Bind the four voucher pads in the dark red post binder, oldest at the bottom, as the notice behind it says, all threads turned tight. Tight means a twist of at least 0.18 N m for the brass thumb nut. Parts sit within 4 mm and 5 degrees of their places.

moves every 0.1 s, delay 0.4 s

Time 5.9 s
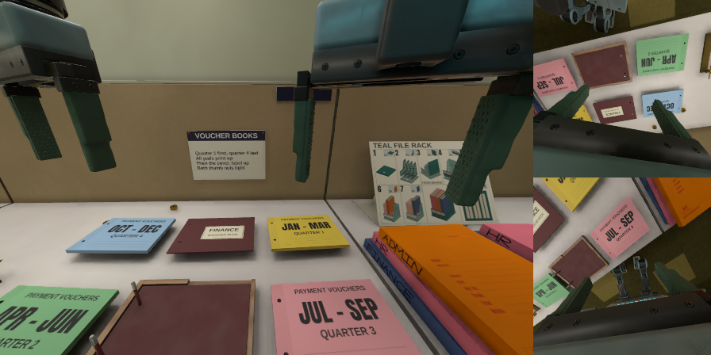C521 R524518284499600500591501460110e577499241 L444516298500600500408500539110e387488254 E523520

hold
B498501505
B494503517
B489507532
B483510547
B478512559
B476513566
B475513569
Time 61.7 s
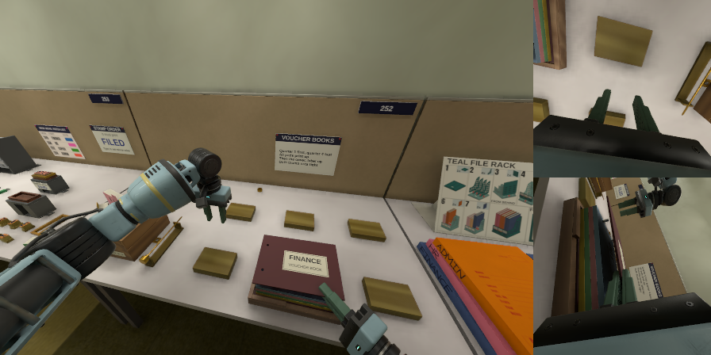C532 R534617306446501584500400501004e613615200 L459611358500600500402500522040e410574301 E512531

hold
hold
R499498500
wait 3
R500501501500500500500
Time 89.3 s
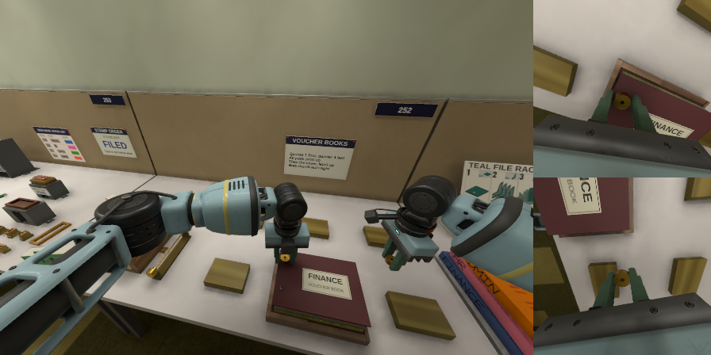C532 R582611318500600500504500600025e621567252 L514621327500600500600500510034e439563308 E512531

L500500500499446500500e500503499
L500500500499446500500
L500500500500446500500
L500501500499445500500e501503500
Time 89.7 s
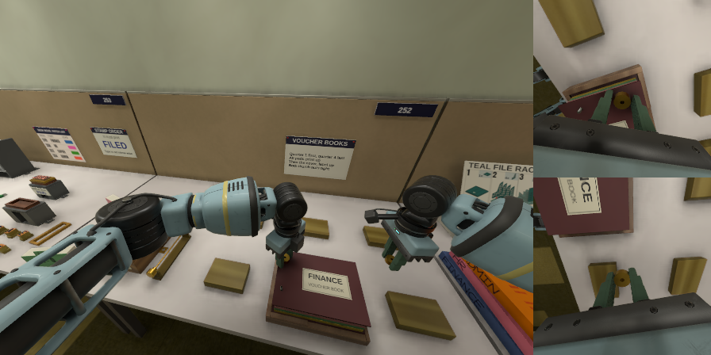C532 R582611318500600500504500600025e621567252 L514621327500600500561500580034e439564307 E512531

L500500500499446500500
L500499500500446501500
L500499500500446501500
L500499500499446500500
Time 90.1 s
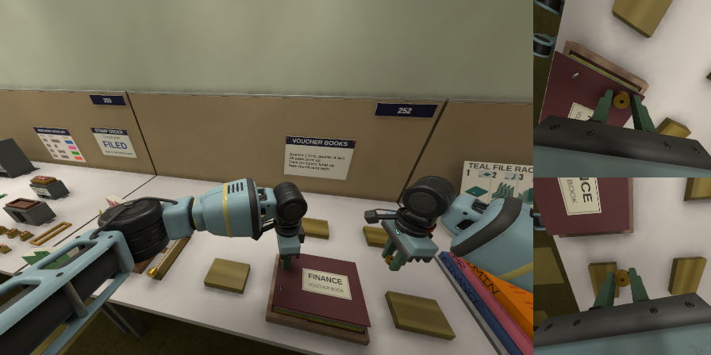C532 R582611318500600500504500600025e621567252 L514621327500600500483500599034e439567307 E512531

L500500500499445500500e500505499
L500500500500446500500
L501499500500446500500
L501500500500446500500
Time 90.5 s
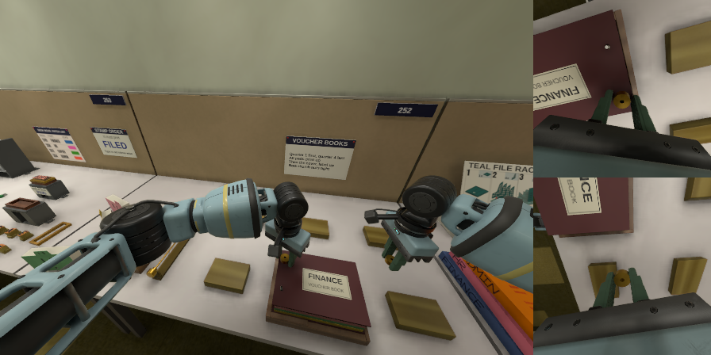C532 R582611318500600500504500600025e621567252 L514621327500600500416500555034e440568307 E512531

L500501500500446500500e501506498
L499500500499446500500
L500499500499446500500
L500500500500446500500e502507498
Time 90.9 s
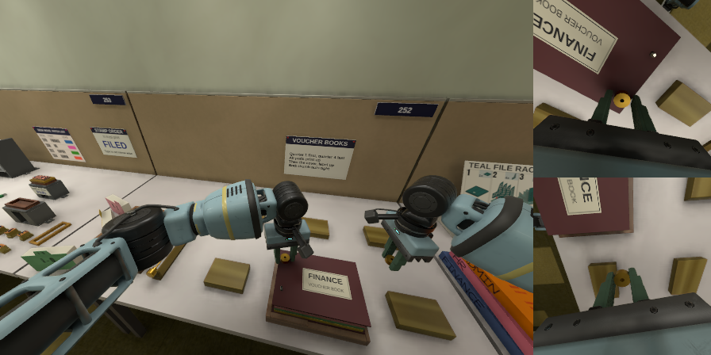C532 R582611318500600500504500600025e621567252 L514620327500600500403500476034e440571306 E512531

L500500500500450500466
L500500500500466500500
L500500500500489500500
L500500501500519500500
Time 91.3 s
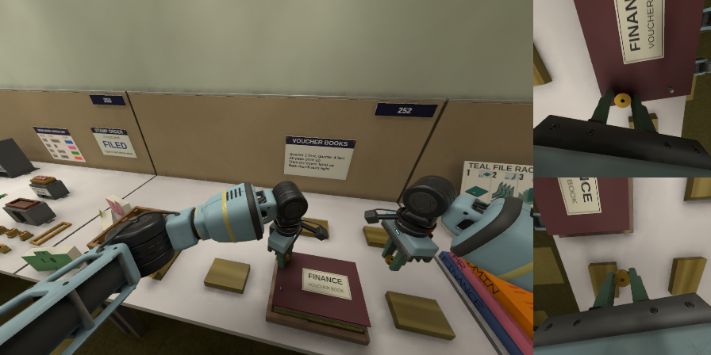C532 R582611318500600500504500600025e621567252 L514620327500600500443500418034e441575305 E512531

L500500501501543500500
L500500501501553500500e498489504
L500500501501555500500
L500500501501555500500
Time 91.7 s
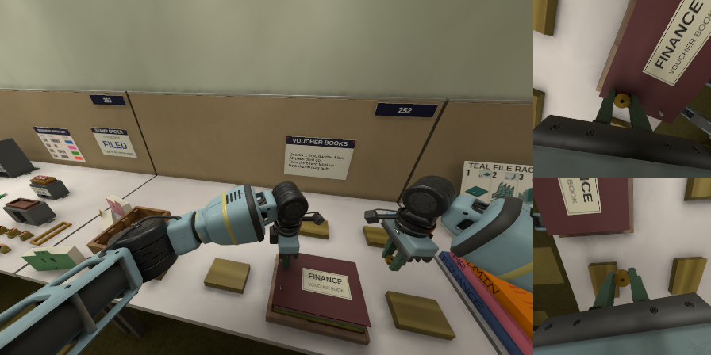C532 R582611318500600500504500600025e621567252 L514620327500600500499500400026e441577304 E512531

L500500501501555499500
L500500501501556499500e497490502
L500500501501555499500
L500500501501554499500
